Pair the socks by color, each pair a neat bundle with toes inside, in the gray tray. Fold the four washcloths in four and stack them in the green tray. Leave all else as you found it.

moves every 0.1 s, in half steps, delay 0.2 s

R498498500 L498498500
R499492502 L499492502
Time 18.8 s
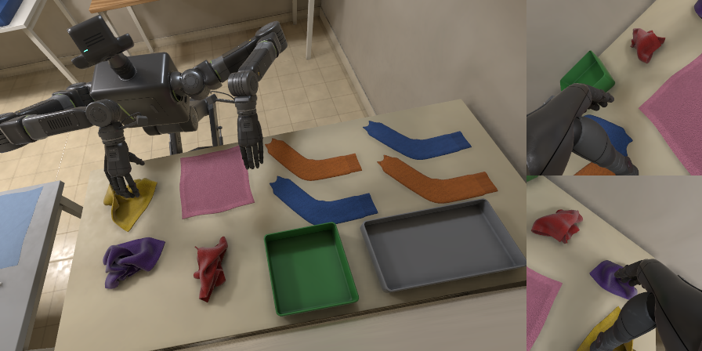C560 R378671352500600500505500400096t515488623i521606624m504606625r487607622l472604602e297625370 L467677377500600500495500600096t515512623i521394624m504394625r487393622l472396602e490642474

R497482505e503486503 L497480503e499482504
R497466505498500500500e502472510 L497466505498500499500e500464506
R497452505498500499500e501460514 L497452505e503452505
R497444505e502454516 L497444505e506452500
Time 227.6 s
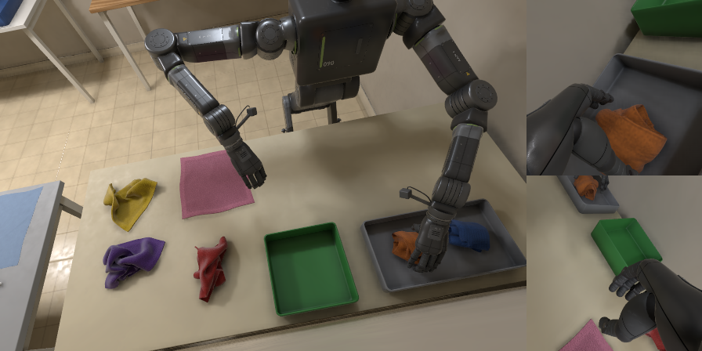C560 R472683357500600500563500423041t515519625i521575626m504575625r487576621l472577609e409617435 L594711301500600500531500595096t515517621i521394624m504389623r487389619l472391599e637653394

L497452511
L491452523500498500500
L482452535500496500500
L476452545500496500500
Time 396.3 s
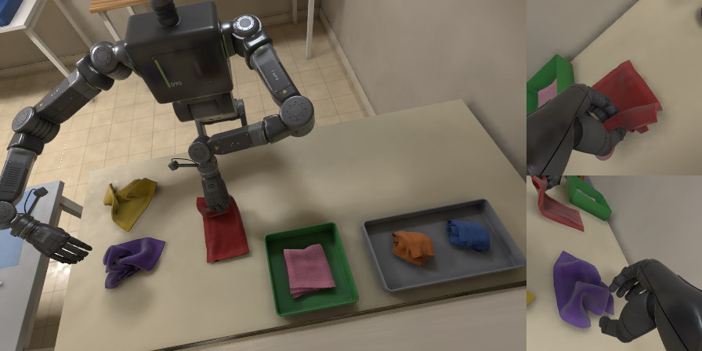C560 R331692303523597489587474459039t515520624i521574625m504574625r488575621l472577609e296643392 L436704342499600505480494598004t519460623i524440626m504442625r488447622l472445609e508641379

L509486463518500506500e497484495
L511496460518500506500r500501500l500501500e490488492
L511498460517500504500m500509496
L511500460519500503500
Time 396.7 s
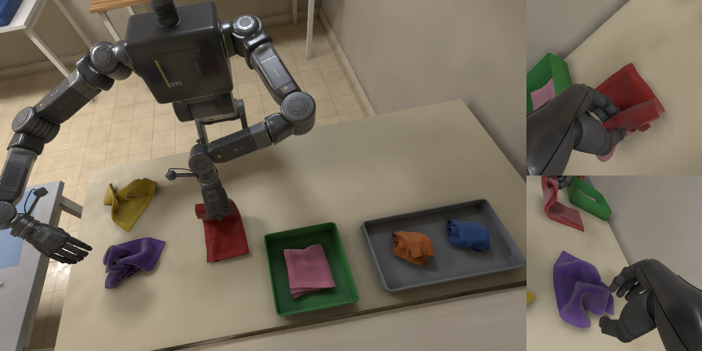C560 R331692303523597489587474459039t515520624i521574625m504574625r488575621l472577609e296643392 L438700334495598520481479596004t519460623i524441626m504442625r488447622l472445609e509637378

L510500458519500503500
L510504458517500504500t501472486
L509510463517500504500
L510520465517500504500
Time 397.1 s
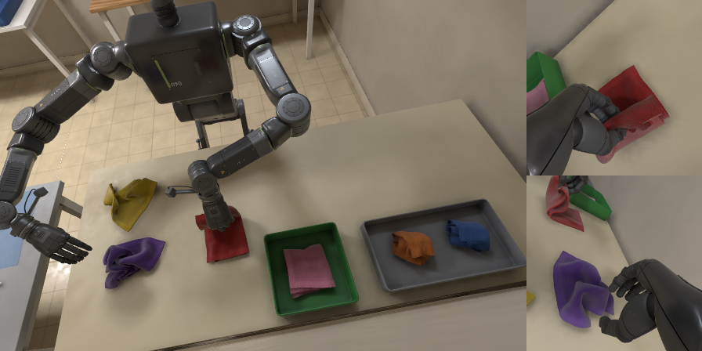C560 R331692303523597489587474459039t515520624i521574625m504574625r488575621l472577609e296643392 L439700326493594533481466592004t519460623i524441626m503443625r488448622l472446609e505636377

L510528465516500504500
L510536465516500504500
L508538467515500502500
L508538473511500501500
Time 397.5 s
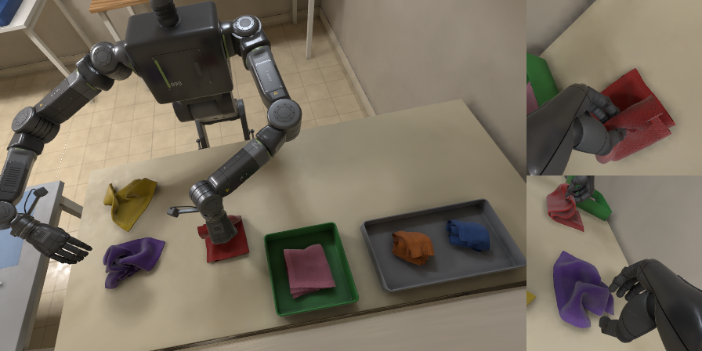C560 R331692303523597489587474459039t515520624i521574625m504574625r488575621l472577609e296643392 L441705318490589544483455587004t519461623i524441625m503443625r488448622l472446609e499638374

L507534478506500500500
L506532484504500501500
L505524486502500501500
L503514495
